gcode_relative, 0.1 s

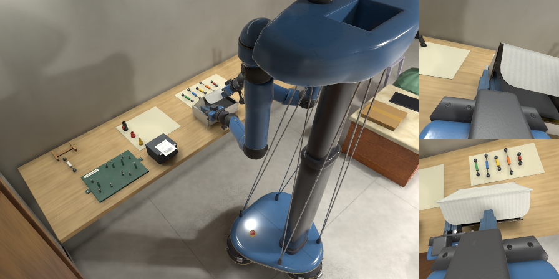R 500 -7 1047, 66 1 -75, 1 -100 0, 0. L 545 105 988, 98 2 -18, 3 -100 1, 6. Base. Camera -516 913 2049, 56 -44 -70, -65 -76 -4

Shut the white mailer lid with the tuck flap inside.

T2 G91 G1 X0.0 Y0.0 Z0.0 A0.0 B0.0 C0.0 S20.0
